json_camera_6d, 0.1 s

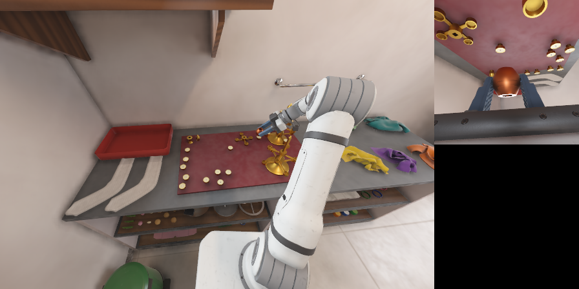R 234 -71 774, -70 45 55, -10 70 -71, 40. Base. Camera 691, 0 -71 -70
{"arm": {"position": [0.234, -0.071, 0.774], "rotation": [0.703, 0.555, 0.445, -0.103, 0.698, -0.709], "gripper": 0.040}, "base": [0.000, 0.000, 0.000]}

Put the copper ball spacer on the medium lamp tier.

{"arm": {"position": [0.273, -0.074, 0.731], "rotation": [0.703, 0.553, 0.447, -0.096, 0.696, -0.711], "gripper": 0.000}, "base": [0.000, 0.000, 0.000]}
